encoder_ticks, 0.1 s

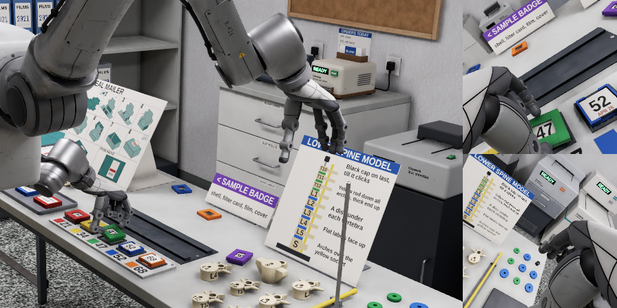R joints 4 139 -22 138 71 -19 68, 487 -427 401, 0 0 -100, 100 0 0, 104, tips 9 -10 133, 25 112 135, 7 113 135, -11 113 131. L joints 9 46 -56 127 -3 -73 75, 460 190 34, 1 -9 -100, -100 -4 -1, 24, tips 15 -21 122, 18 -75 124, 7 -48 68, -11 -46 60. Torso joints 812. Base. Camera -470 -1332 782, 62 73 -29, 77 -64 5
2097,3630,1793,3614,2857,1830,2821,104,9,-10,133,25,112,135,7,113,135,-11,113,131,2152,2569,1413,3494,2018,1213,2900,24,15,-21,122,18,-75,124,7,-48,68,-11,-46,60,812,0,0,2048

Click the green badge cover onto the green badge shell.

2097,3629,1793,3614,2856,1830,2821,104,9,-10,133,25,112,135,7,113,135,-11,113,131,2152,2568,1413,3493,2018,1214,2900,9,16,-36,119,20,-60,118,7,-48,68,-11,-46,61,812,0,0,2048
